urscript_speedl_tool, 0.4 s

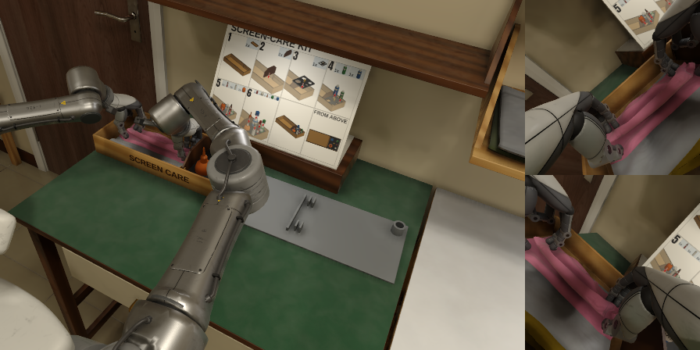R -155 772 977, 2 100 4, 28 -4 96, 29, tips 15 29 134, 26 74 135, 7 75 135, -11 44 71. L -330 771 1060, 2 100 4, -56 4 -83, 28, tips 15 -28 134, 25 -71 135, 7 -73 135, -11 -43 71. Base. Camera 800, 6 65 76, 100 -9 0

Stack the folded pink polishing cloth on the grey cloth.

speedl(in_tool([0.001, -0.002, 0.002, 0.00, 0.00, 0.00]), a=5) # right
rq_move(191) # right
set_thumb([0.001, 0.007, -0.001]) # right
set_index([-0.003, -0.004, 0.000]) # right
set_middle([-0.002, -0.007, 0.000]) # right
set_ring([0.000, 0.000, -0.003]) # right
speedl(in_tool([0.002, 0.003, 0.000, 0.00, 0.00, 0.00]), a=5) # left
rq_move(194) # left
set_thumb([0.001, -0.007, 0.000]) # left
set_index([0.000, 0.000, 0.000]) # left
set_middle([0.000, 0.007, -0.003]) # left
set_ring([0.000, 0.000, -0.003]) # left
set_base([0.000, 0.000, 0.000])
